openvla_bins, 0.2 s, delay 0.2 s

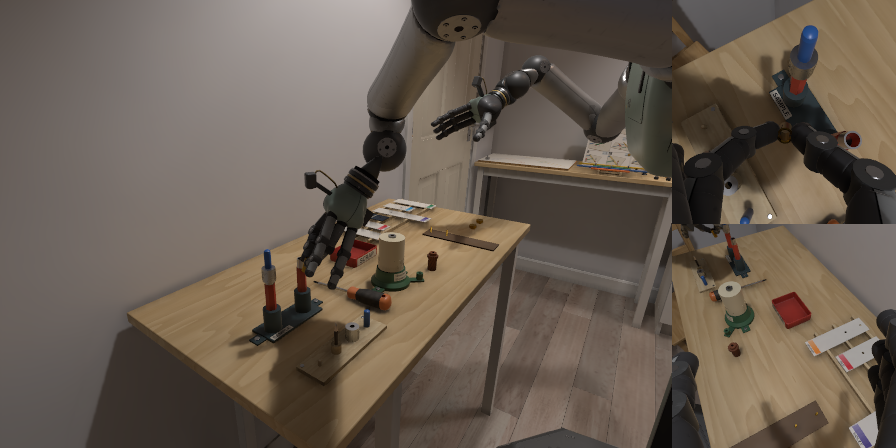R 332 -250 1045, -76 62 -18, -46 -33 82, 126, tips 0 -75 145, 23 74 147, 0 74 147, -23 74 147. L -47 60 690, -57 82 7, -30 -29 91, 6, tips 0 14 145, 23 -85 142, 0 -10 146, -23 -85 142. Base. Camera 1238, -1 -94 -34

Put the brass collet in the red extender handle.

128 128 128 128 128 128 255 128 128 128 128 128 128 128 128 128 128 128 128 117 125 140 127 128 129 0 128 128 128 128 128 128 128 128 128 128 128 128 128 128 128
